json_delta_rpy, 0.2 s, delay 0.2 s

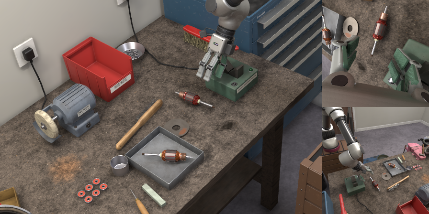R 822 135 920, 7 49 -87, 12 -87 -48, 76. Camera -141 1230 2127, 55 -49 -68, -73 -68 -11

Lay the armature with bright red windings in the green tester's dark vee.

{"arm": {"position": {"x": -10.2, "y": 8.7, "z": -22.2}, "rotation": {"roll": -0.6, "pitch": 2.7, "yaw": 1.3}, "grip": 0.33}}
